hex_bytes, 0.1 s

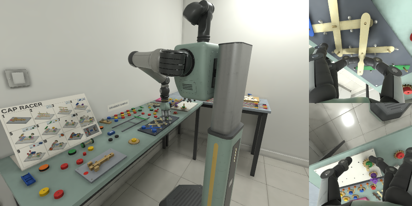R 364 347 1330, -1 100 0, -78 0 -62, 41, tips 0 -31 145, 23 102 129, 0 28 146, -23 102 129. L 80 438 1067, 2 100 -7, -11 7 99, 8, tips 0 16 129, 23 -83 143, 0 -10 130, -23 -86 142. Base. Camera 460, 0 27 96, 100 1 0

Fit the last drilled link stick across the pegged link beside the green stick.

800800800800800800AA980080080080080080080080080080080080080480180B800800800FFF800800800800800800800800800800800800800800800
